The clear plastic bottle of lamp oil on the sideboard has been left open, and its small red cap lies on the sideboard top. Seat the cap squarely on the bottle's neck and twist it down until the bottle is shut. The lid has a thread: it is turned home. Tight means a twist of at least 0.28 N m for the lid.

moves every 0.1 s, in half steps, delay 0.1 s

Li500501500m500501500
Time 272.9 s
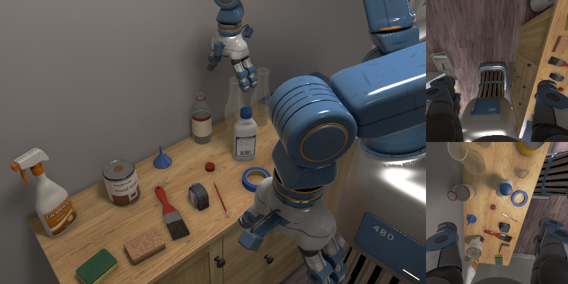C540 R513625466500600500571500430114t500428616i515570617m485570617e574527446 L529613322500600500429500571115t500572616i515429617m485429617e604547338

R494498509501518502500t500505500i500494500m500494500 L502502516499506508500t500495500i500506500m500506500
R483498525500546503500t500511500i500488500m500488500 L503508542498516521500t500488500i500512500m500512500
R477498534499564506500t500511500i500489500m500489500 L505514568497526534500t500488500i500511500m500511500
R474498536501570504500t500510499i500490499m500490499 L505516585497532544500t500490499i500509499m500509499
R475498533501570504500t500510499i500490499m500490499 L507518591497536547500t500498500i500502500m500502500
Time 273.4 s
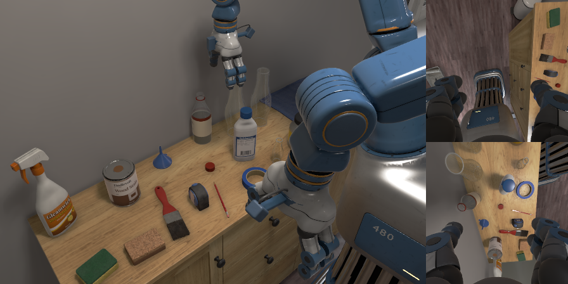C540 R508625472497600501534502406095t500440616i515558618m485558618e570528447 L530616336476597500445486582095t500560616i515442618m485442618e616536340

R475498533499570506500t500511500i500489500m500489500 L507520591498538548500t500488501i500510501m500510501
R474498536499570506500t500511500i500488500m500488500 L505520593498536548500t500499500i500501500m500501500
R474498536501570504500t500512500i500488500m500488500 L505520593498536548500t500490500i500508500m500508500
R474498536502570506500t500511500i500488500m500488500 L505520593498536548500t500502499i500499499m500499499
R475496533502570506500t500511500i500488500m500488500 L505520593498536548500i500498499m500498499
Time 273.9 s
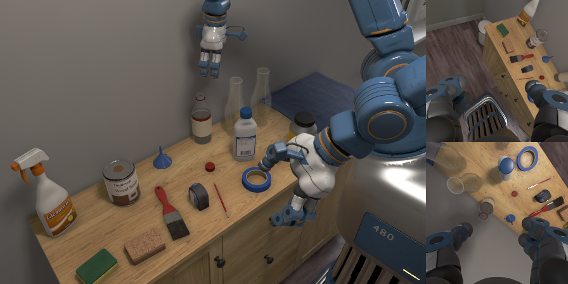C540 R501624482494600504467502406063t500456616i515542618m485542618e563532447 L532622362437577513487473595081t500552617i515449618m485449618e624530345

R475498533501570504500t500512500i500489500m500489500 L505520593498536548500
R473498534501570504500t500507499i500494499m500494499 L505520593498536548500e460516544
R471498535501554504500t500502500i500498500m500498500 L502520592498536548500e447526543
R471498538500526503500t500503499i500497499m500497499 L504520591498536548500t500501500e437538538
R479498530500508500500t500511497i500491498m500491498 L504518591498536548500e428550537
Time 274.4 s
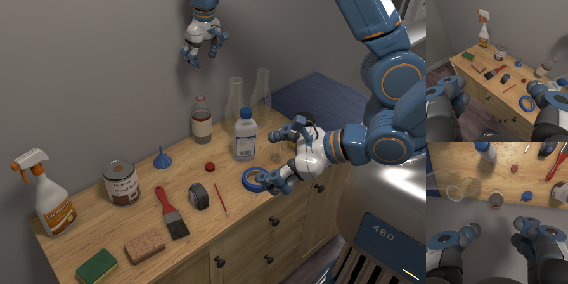C540 R493624492494599508424500435045t500465616i515533617m485533617e555537448 L533628387418543538532480593088t500556616i515445617m485445617e612536356

R491500511500502500500t500502500i500498500m500498500 L504518591498536548500e427560538
Rt500505499i500496499m500496499 L503518582498534546500e434564535
Rt500497501i500502501m500502501 L504514566500528537500e447558529
L502508543500518524500
L500502517
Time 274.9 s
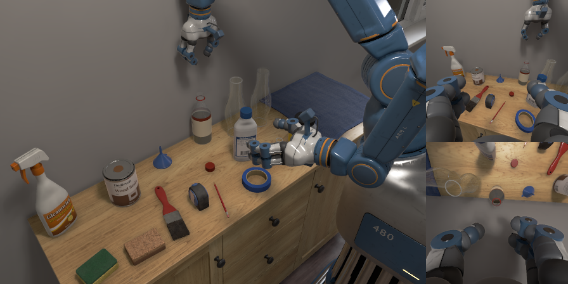C540 R492624494494599508423500436037t500470615i515529617m485529617e553538449 L534632407421516559560499580088t500556616i515445617m485445617e598548364

hold
hold
hold
L500500500
L500502500
R501508502e501510502 L500510500e500510500
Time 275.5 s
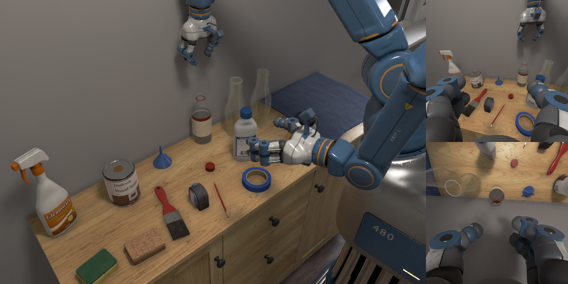C540 R492624493494599508423500436040t500468616i515530617m485530617e553538449 L534632408421514560561500579088t500556616i515445617m485445617e596551365

R500524500e501526502 L500522500e502524499
R500538500e500538500 L500538500e500538500
R500548500e497542500 L500548500e496546501
R500550500e497542500 L500550500e493548500
R500542500e500540500 L500542500e497542500
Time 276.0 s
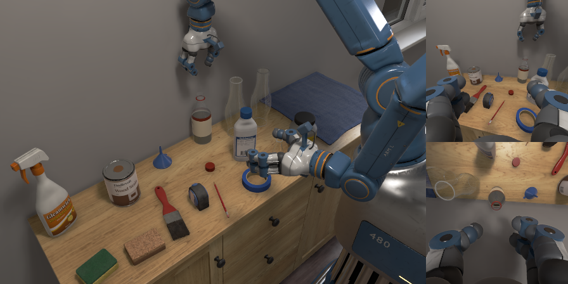C540 R492635493494599508423500436040t500468616i515530617m485530617e553548449 L534643408421514560561500579088t500556616i515445617m485445617e595561365

R500536500e502538499 L500536500e503536500
R501536502e502538499 L503536500e503536500
R500538500e500538500 L503540500e500540500
R500538500e500538500 L500540500e500540500
R500534500e503538500 L500534500e504534499
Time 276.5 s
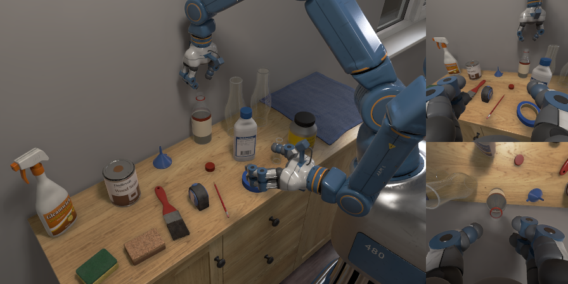C540 R492645493494599508423500436040t500468616i515530617m485530617e553557449 L534653408421514560561500579088t500556616i515445617m485445617e595570365

R500522500e506532498 L500522500e509524499
hold
hold
hold
hold
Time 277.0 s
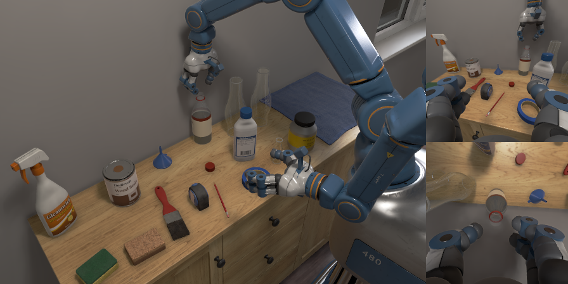C540 R492648493493599508423500436040t500468616i515530617m485530617e553563449 L534657408421514560561500579088t500556616i515445617m485445617e597575365

hold
R502518506
R501536512
R500540510
R499536506
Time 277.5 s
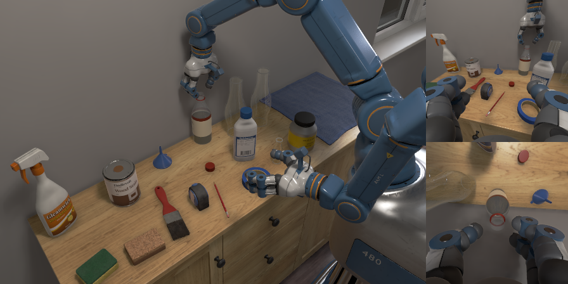C540 R492655495494600508423500436040t500468616i515530617m485530617e551565450 L534657408421514560561500579088t500556616i515445617m485445617e596575365

R500528503
R500522500
R500512500
hold
hold
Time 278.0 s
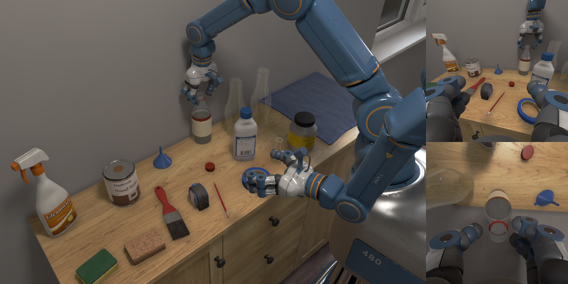C540 R492660496494599508423500436040t500468616i515530617m485530617e549567450 L534657408421514560561500579088t500556616i515445617m485445617e596575365

hold
R500500500
Rt500504500i500495500m500495500
hold
Rt500504500i500495500m500495500
Rt500504500i500495500m500495500
Rt500504500i500495500m500495500
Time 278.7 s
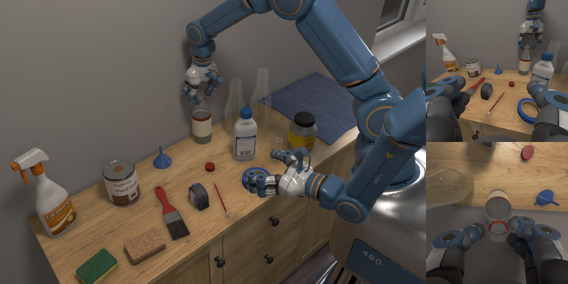C540 R492660496494599508423500436032t500472616i515526617m485526617e549567450 L534657408421514560561500579088t500556616i515445617m485445617e596575365

Rt500504500i500495500m500495500
Rt500504500i500495500m500495500
Rt500505500i500494500m500494500
Ri500494500m500494500
Rt500505500i500494499m500494499
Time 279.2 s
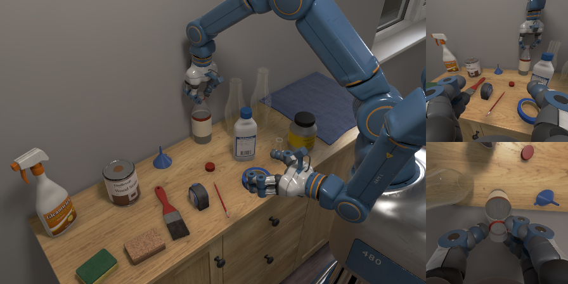C540 R492660495494599508423500436019t500478616i515519618m485520618e549567450 L534657408421514560561500579088t500556616i515445617m485445617e596575365

Rt500505500i500494500m500499499
Rt500499500i500493502
Rt500502499i500498499m500496499
Rt500504497i499497496m501493497
Rm501494498
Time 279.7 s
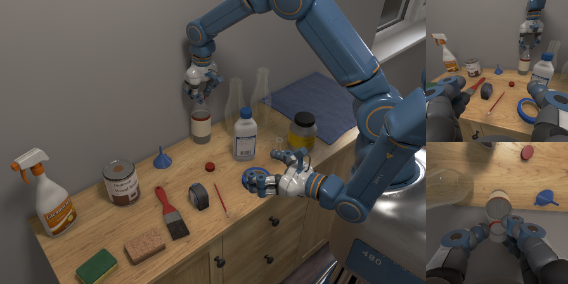C540 R492660495494599508423500436014t500479616i516515618m484517618e549567450 L534657408421514560561500579088t500556616i515445617m485445617e596575365

Rt500506498i499497497m501494498
Rt500505498
hold
hold
R501476494
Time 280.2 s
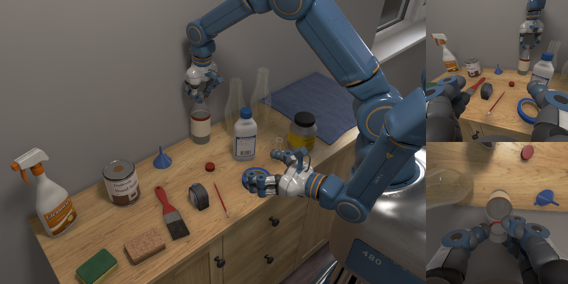C540 R492660495494599508423500436013t500480616i516515617m484517618e549567450 L534657408421514560561500579088t500556616i515445617m485445617e596575365

R501450487
R499432481
R502422472t500506498i498496499m503493497
R508430460t500506497i498496498m503492496
R515444445
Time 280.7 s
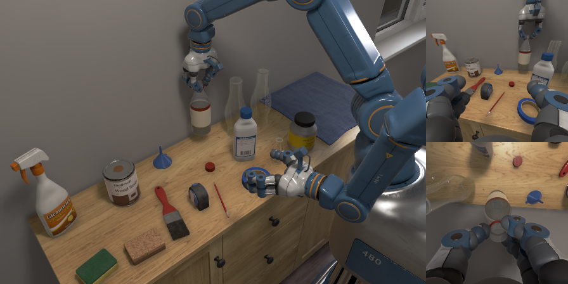C540 R492643489493599508423500436013t500480616i516514617m484517618e557560447 L534657408421514560561500579088t500556616i515445617m485445617e596575365

R521464433t500507497
R524480428
R527490424t500506497i497497498
R528496423
R529498425
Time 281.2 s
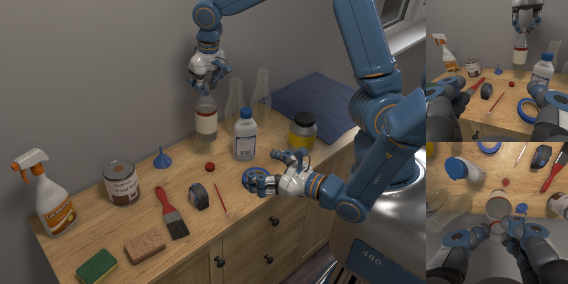C540 R499638468493599508423500436013t500480616i516514617m484517618e571552446 L534657408421514560561500579088t500556616i515445617m485445617e596576365

R527498424
R528498423
R528496423
R529496425
R529498425 L497500502
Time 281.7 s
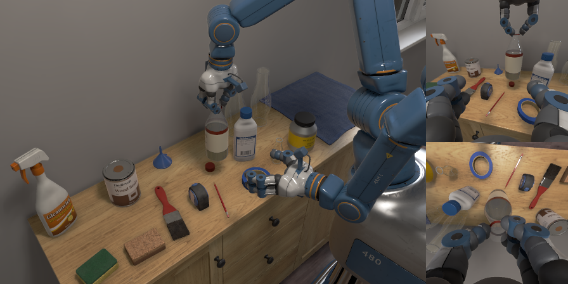C540 R507638447493599508423500436013t500480616i516514617m484517618e580550446 L534657408421514560561500579088t500556616i515445617m485445617e596575365

R527498424 L483504515
R527496424 L466510527
R524496431 L453514537
R523498439i496497499m504492496 L449514542e484528529
R519498452 L452510540e487526529
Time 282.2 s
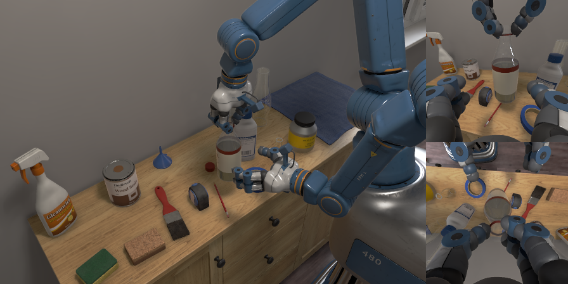C540 R514638427493599508423500436013t500480616i516514617m484517618e583549446 L524660415421514560561500579088t500556616i515445617m485445617e593581369

R514496465 L459508535e489522523
R509496481 L467504526
L476504518
R500498500 L487502509
hold
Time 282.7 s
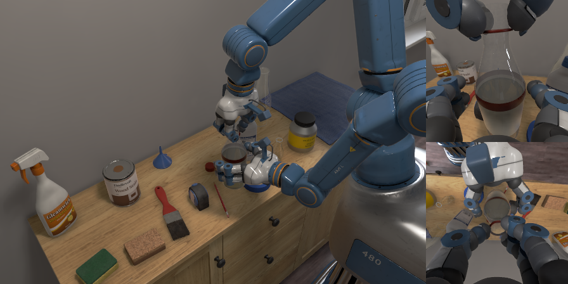C540 R516638423494599508423500436013t500480616i515515617m484517618e583549445 L515662422421514560561500579088t500556616i515445617m485445617e591586373

hold
hold
hold
Lt500498500i500504500m500504500
Lt500495500i500506500m500506500
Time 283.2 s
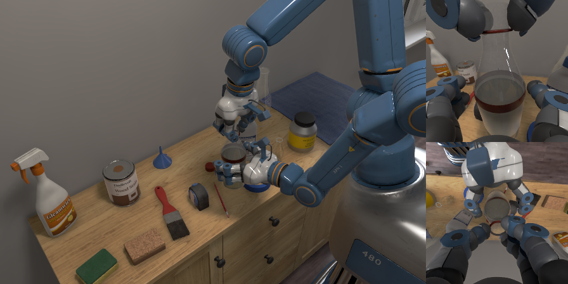C540 R516638422494599508423500436013t500480616i515515617m484517618e583549445 L515662422421514560561500579088t500556616i515446617m485446617e591586373

hold
Rm505491495 Lt500495500i500506500m500506500
Lt500495500i500506500m500506500
Lt500495500i500506500m500506500
Lt500495500i500505500m500505500
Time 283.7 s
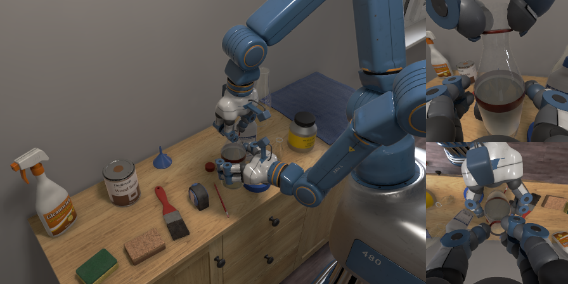C540 R516638422494599508423500436013t500480616i515514617m484517618e583549445 L515662422421514560561500579072t500549616i515454617m485454617e591586373

Lt500495500i500505500m500505500
Lt500495500i500505500m500505500
Lt500495500i500505500m500505500
Lt500500499i500505500m500505500
Lt500501500i500505500m500505500
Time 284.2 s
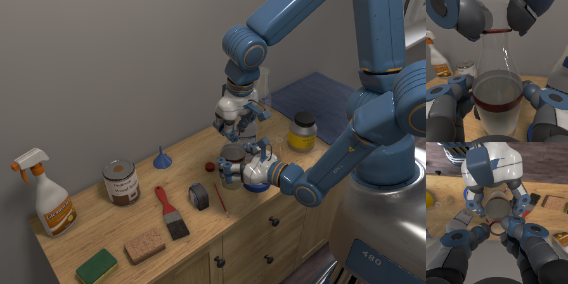C540 R516638422493599508423500436013t500480616i515514617m484517618e583549445 L515662422421514560561500579061t500544616i515460617m485460617e591586373

Lt500497500i500501500m500501500
Lt500489498i500504499m500504499
Lt500484497i500508498m500508498
Lt500484497i500510498m500510498
Lt500485497i500512498m500512498
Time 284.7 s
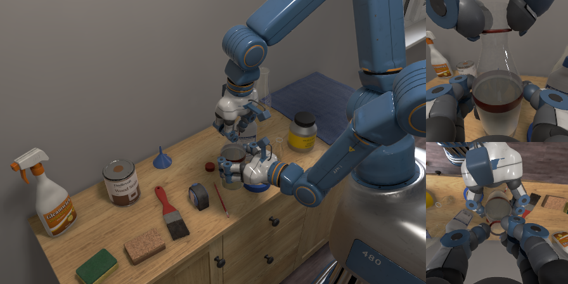C540 R516638422493599508423500436013t500480616i515514617m484517618e583549445 L515662422421514560561500579058t500542616i515461617m485461617e591586373

hold
hold
R501498502t500503499i498499500m502496498 Lm500512497
Rt500499500i500499500m500499500
Ri500501500m500501500
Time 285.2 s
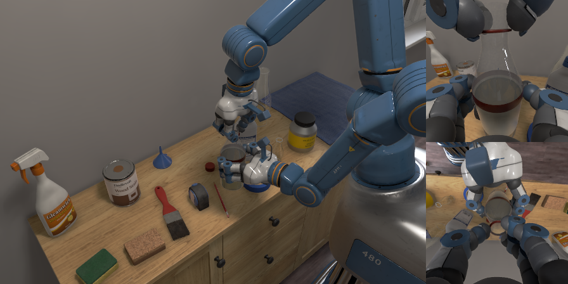C540 R516638423493599508423500436013t500480616i516515618m484517618e583549445 L515662422421514560561500579058t500542616i515462617m485461617e591586373

Rt500498500i500502500m500502500
Ri499503499m501502499
Rt500497499i499503499m501503499
Rt500492500i499512500m501510499
Rt500489500i499518499m501515498
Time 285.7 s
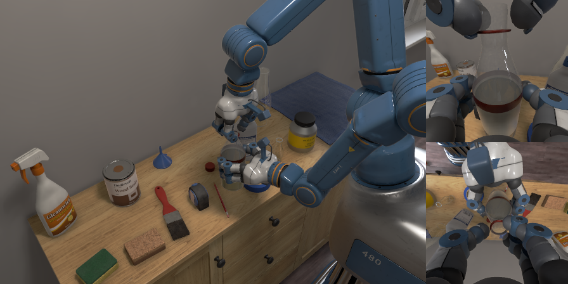C540 R516638423494599508423500436022t500476616i516519617m484522618e583549445 L515662422421514560561500579057t500541616i515462617m484462617e591586373

Rt500492500i499514500m501511499
Ri500507500m500505500
hold
hold
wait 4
R500476503
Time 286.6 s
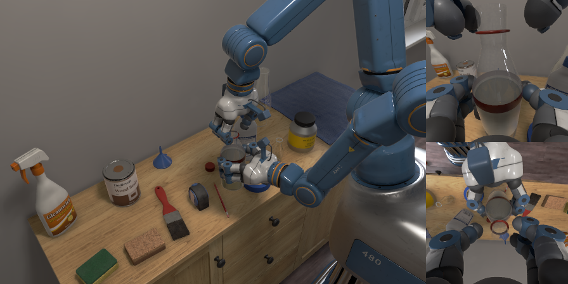C540 R516638423494599508423500436041t500468616i515531617m484531617e583549446 L515662422421514560561500579057t500541616i515462617m484462617e591586373

R495454511
R484454536500496500500
R471464563499492498500
R463480579498490497500 Li501512497m502511498
R462498584498488497500
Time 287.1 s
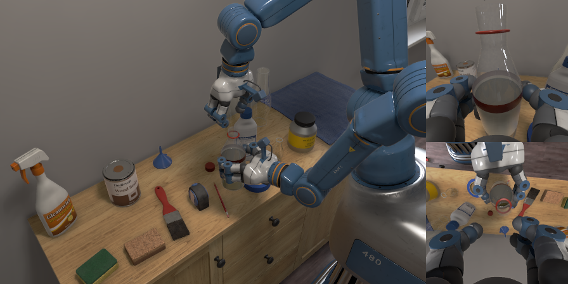C540 R511628433494600507426500433041t500468616i515531617m484531617e585549447 L515662422421514560561500579057t500541616i515462617m484462617e591586373

R463520581498488497500
R465538575498488497500
R472560560498488497500
R480576547498486497500 L500498500498500501500
R484584539498486497500
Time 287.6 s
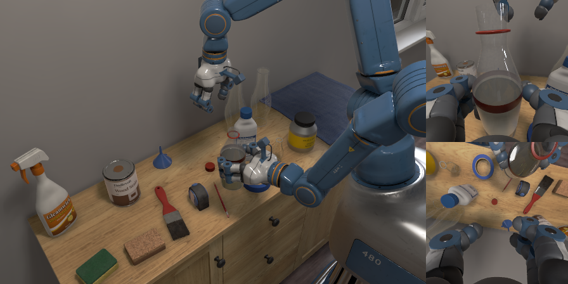C540 R501639453497600503435501424041t500468616i515531617m484531617e571552445 L515662422421514560561500579057t500541616i515462617m484462617e591586373

R486586532497488500500
R491590521497488500500 L500498500501500502500
R497592512498488497500
R499592506499490498500
R500588500
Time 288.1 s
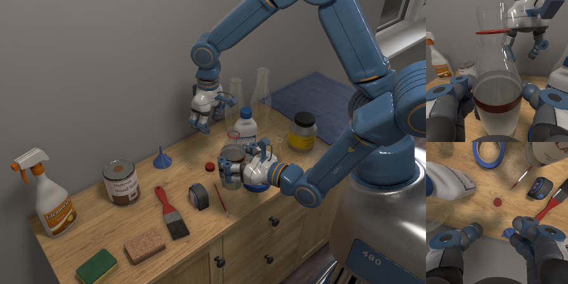C540 R498664459500600500444500417041t500468616i515531617m484531617e554561442 L515662422421513560561501579057t500541616i515462617m484462617e590586373

R502574499500498500500
R502554499
R500528500
hold
hold
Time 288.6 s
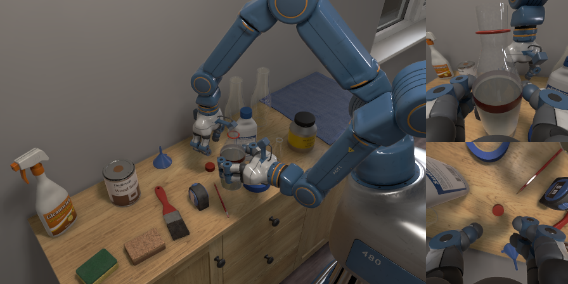C540 R498680459500600500446500416041t500468616i515531617m484531617e546567442 L515662422421513560561501579057t500541616i515462617m484462617e590586373

hold
hold
hold
L502496499
hold
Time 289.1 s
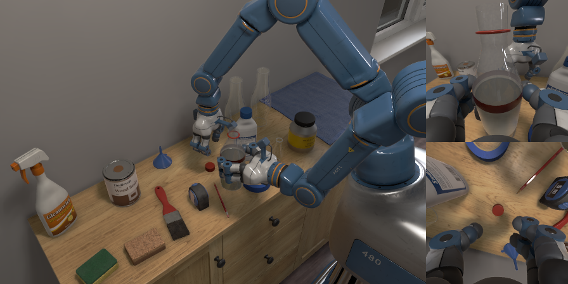C540 R498679459500600500446500416041t500468616i515531617m484531617e546566442 L515662422421513560561501579057t500541616i515462617m484462617e590586373

hold
L501498502
hold
R500512500
R500536500
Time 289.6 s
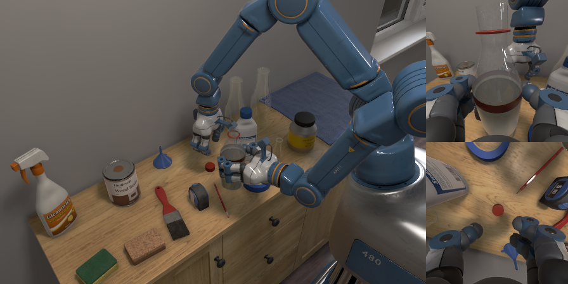C540 R498679459500600500446500416041t500468616i515531617m484531617e546566442 L515662422421513560561501579057t500541616i515462617m484462617e590586373

R500556500
R500564500
R502560499
R502552499
R500542500 Li501512496m502512497
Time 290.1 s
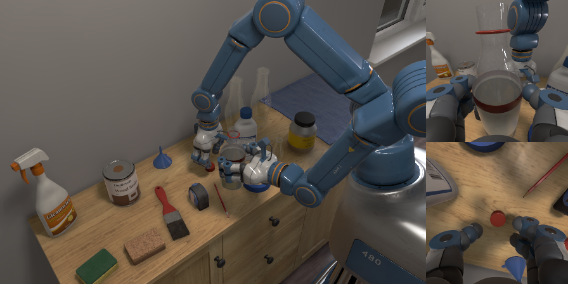C540 R498695459500600500446500416041t500468616i515531617m484531617e537577444 L515662422421513560561501579057t500541616i515462617m484462617e590586373

R500532500
R502520499
hold
hold
Rt500502500i500498500m500497500
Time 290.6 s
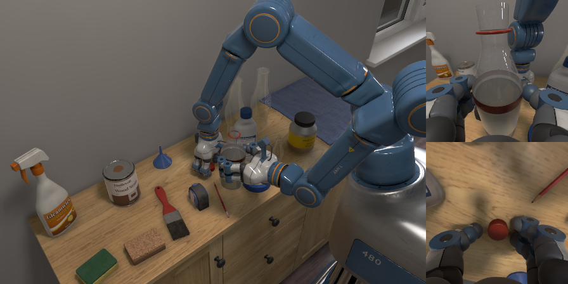C540 R498702459500600500446500416041t500468616i515531617m484531617e534580444 L515662422421513560561501579057t500541616i515462617m485462617e590586373

Rt500505500i500496500m500495500
Ri500496500m500495500
Rt500505500i500496500m500495500
Rt500505500i500496500m500495500
Rt500505500i500496500m500495500
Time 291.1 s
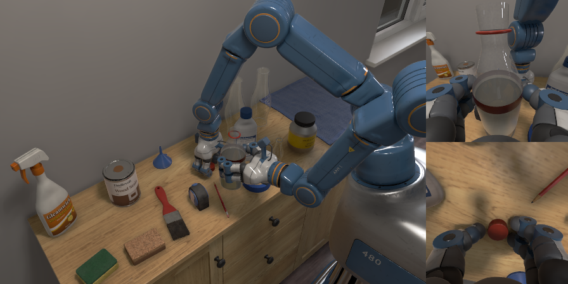C540 R498702459500600500446500416031t500473616i515527617m484526618e534580444 L515662422421513560561501579057t500541616i515462617m485462617e590586373

Rt500505500i500496500m500495500
Rt500505500i500496500m500494500
Rt500502500i500495500m500498500
Rt500499500i500495500m500500499
Rt500501500i500499500m501498499
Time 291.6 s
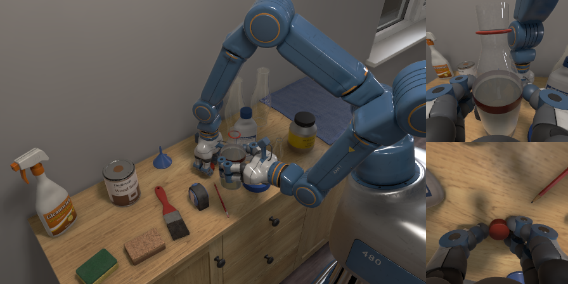C540 R498701459500600500446500416022t500477616i515523617m484522618e534580444 L515662422421513560561501579057t500541616i515462617m485462617e590586373

Rt500504498i500499499m501495498
R501500502t500505498
hold
Ri500498499
hold
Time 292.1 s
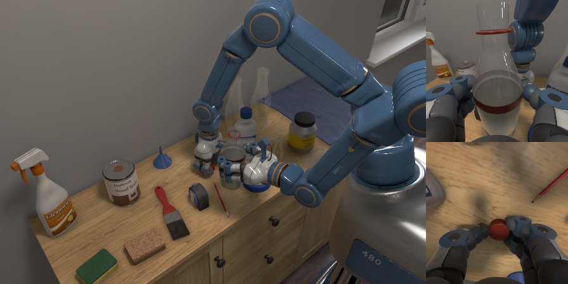C540 R498701459500600500446500416021t500478616i516522617m484521618e534580444 L515662422421513560561501579057t500541616i515462617m485462617e590586373

hold
R500472500
R500442500
R502418499500498500500t500504498
R502404499500494500500i499497499
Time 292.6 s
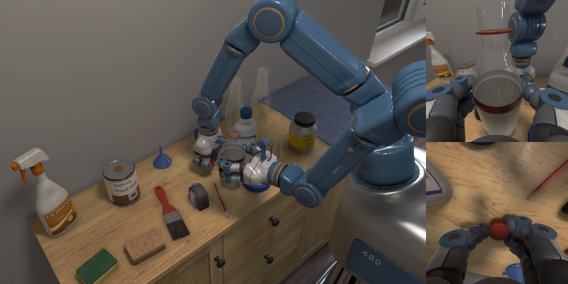C540 R498693459500600500446500416021t500478616i516522617m484521618e540573443 L515662422421513560561501579057t500541616i515462617m485462617e590586373

R504396495500492500500t500505498m500495498
R506396488499492498500 L500498500498500501500
R511400477499492498500
R515404467500492500500m501495498
R517406463500490500500
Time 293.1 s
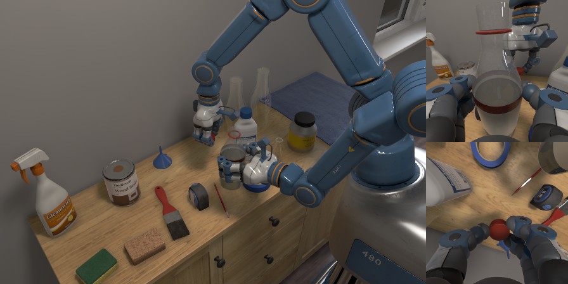C540 R500667456500600500452500413021t500478616i515522617m484521618e555560442 L515662422421513560561501579057t500541616i515462617m485462617e590586373

R516406461500490500500
R518406460500492500500
R518406460499492498500
R521408458499490498500
R522414452500490500500
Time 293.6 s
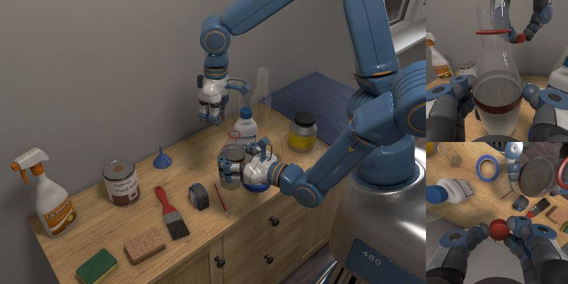C540 R505638444500600500460500408021t500478616i515522617m484521618e577551445 L515662422421513560561501579057t500541616i515462617m485462617e590586373

R529440435500490500500
R536466420499492498500
R533486427500494497500
R526498444500494500500
R515502469
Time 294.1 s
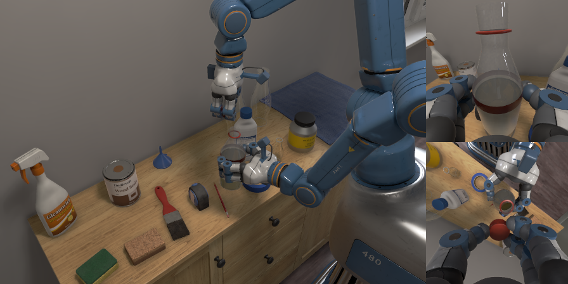C540 R513626427500600500467500406021t500478616i515522617m484521618e584549447 L515662422421513560561501579057t500541616i515462617m485462617e590586373

hold
R500498500499500498500
hold
hold
R503506500500470500500i499496498m502495498
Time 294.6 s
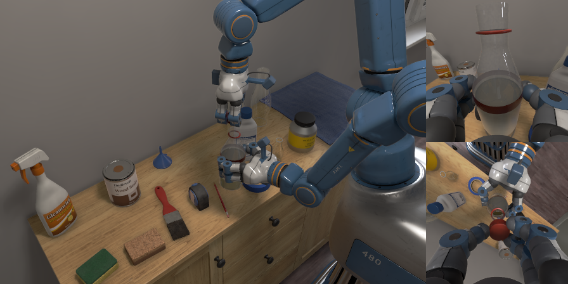C540 R515626423500600500468500405021t500478616i515522617m484521618e585549447 L515662422421513560561501579057t500541616i515462617m485462617e590586373

R503512500500440500500
R502514499500430500500
R502512499500428500500
R503512500500430500500
R503512500500430500500
